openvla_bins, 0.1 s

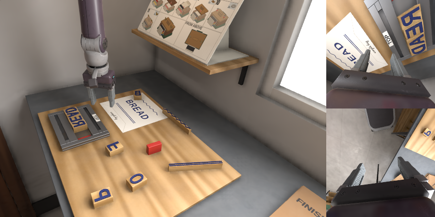R -226 141 175, -7 84 54, 40 -47 78, 94. L -219 -26 825, -5 78 62, -99 -12 8, 59. Base. Camera 514, 6 -84 -54

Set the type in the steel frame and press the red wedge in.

128 128 128 128 128 128 255 136 123 137 130 146 138 163 128 128 128
